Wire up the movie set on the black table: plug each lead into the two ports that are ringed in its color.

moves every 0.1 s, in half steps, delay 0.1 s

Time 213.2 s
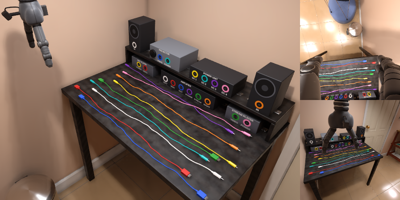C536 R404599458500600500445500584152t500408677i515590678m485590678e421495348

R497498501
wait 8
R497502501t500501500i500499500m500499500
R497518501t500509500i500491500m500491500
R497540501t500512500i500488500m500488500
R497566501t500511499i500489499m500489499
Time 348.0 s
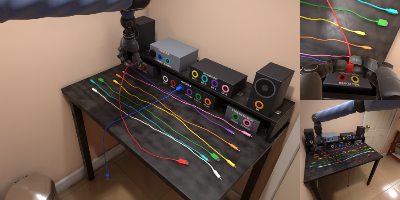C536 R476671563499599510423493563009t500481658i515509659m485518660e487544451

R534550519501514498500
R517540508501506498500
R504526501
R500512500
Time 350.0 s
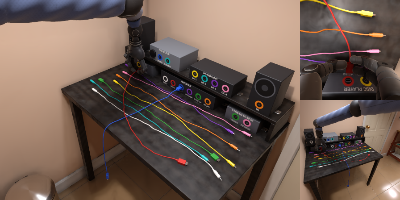C536 R483683567501599511430493571009t500481658i515509659m485517660e480552457

R511496509
R513496510
R513496510502500501500
R513494510
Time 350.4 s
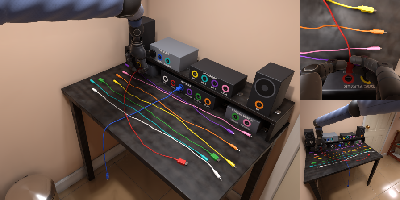C536 R485683570501599511430493571009t500481658i515509659m485518660e477553459

R511494509
R505498507
R503502502
R503502500
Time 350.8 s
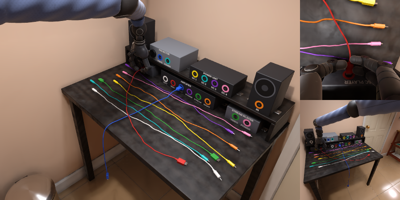C536 R488684572500599511430492571009t500481658i515509659m485517660e475554461

R501500498t500517490i500487493m500486493
R501500498
hold
R502498501
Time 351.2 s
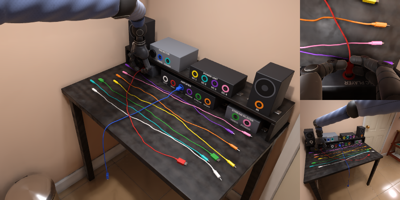C536 R488684572500599512430492571009t500481659i515509660m485517659e474554462

R503498502
R503496502
R506494502
hold
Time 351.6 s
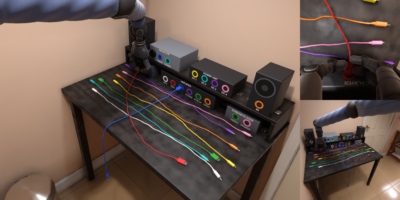C536 R488684573501599512430492571009t500481659i515509660m485517659e474554462

hold
hold
R505494504t500523485i500482489m500481491
R508494506t500524484i500481488m500480490
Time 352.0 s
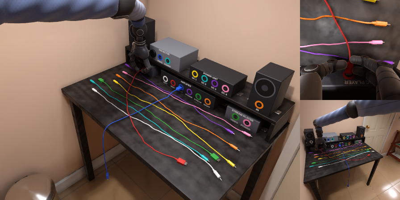C536 R489684573500599512430492571009t500481659i515509660m485517659e473554462

R511494509t500525484
R513494510i500481488
R514496511
R514496511
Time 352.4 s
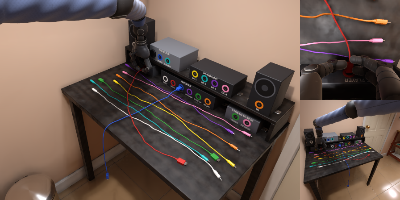C536 R489684574500599512430492571009t500481659i515509660m485517659e472555464

R516496512
hold
hold
R509498507
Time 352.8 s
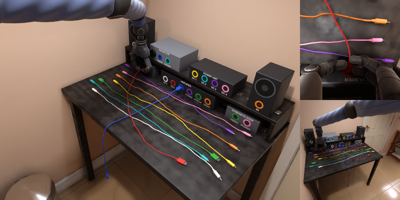C536 R490684574500599511430492571009t500481659i515509659m485516659e470555465

R508498503
R504498501500498500500
R503498500
hold
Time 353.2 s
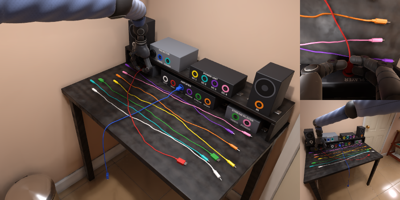C536 R490684574500599512429492570009t500481659i515509659m485516659e472555464

hold
R498494496
hold
R498496496500500500500t500525483i500480488m500479489
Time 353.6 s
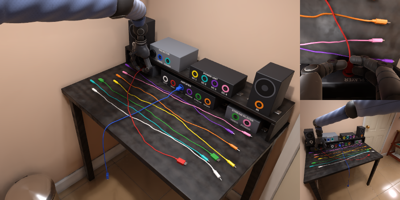C536 R490684574500599512429492570009t500481659i515509660m485517660e473554463

hold
R498494496
hold
hold
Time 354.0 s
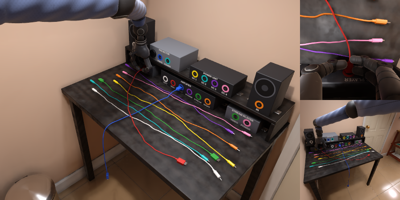C536 R490684574501599512429492570009t500481660i515508660m485517660e473554463

hold
Rt500526482
Rt500523485i500483489m500482490
Rt500511492i500497495m500492495
Rt500498498i500511499m500504499
Rt500493499i500515500m500507500
Rt500492500i500515501m500507500
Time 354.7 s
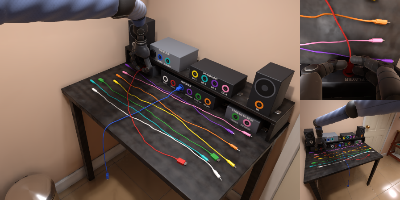C536 R490684573500599512429492570011t500481659i515511659m485518660e473554462

R495494496i500508501
Rt500499500i500502500m500501500
Ri500499500
R498488493
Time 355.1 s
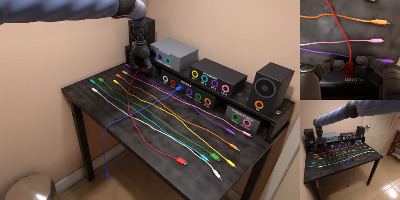C536 R489683573501599512429492570028t500474658i515524660m485524660e473554462

R496472489
R499458469500506500500
R506454441499512502500
R513460419499518502500
